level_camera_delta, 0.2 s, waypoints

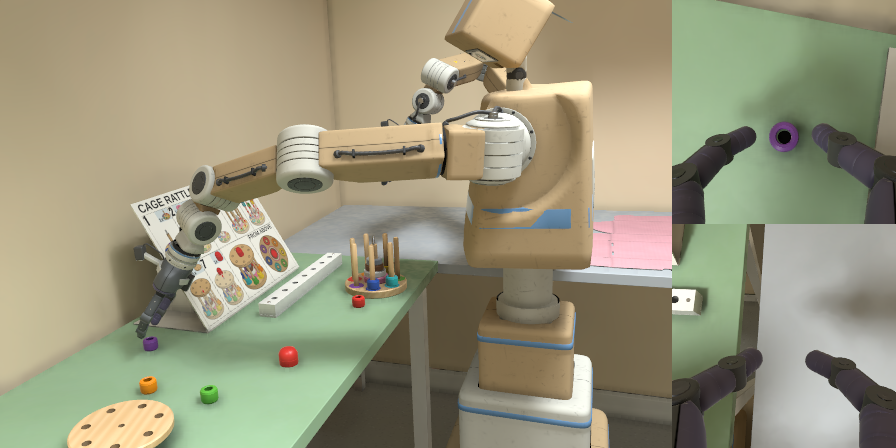R 124 294 1655, -47 86 19, 38 0 92, 32, tips 0 -25 146, 0 24 146. L -389 444 1084, -53 85 7, 13 0 99, 42, tips 0 29 146, 0 -29 147. Base. Camera 495, -2 24 97, 100 7 0

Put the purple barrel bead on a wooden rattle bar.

R500500500t500501500 L500518500500500500500t500500500i500500500 B500500500
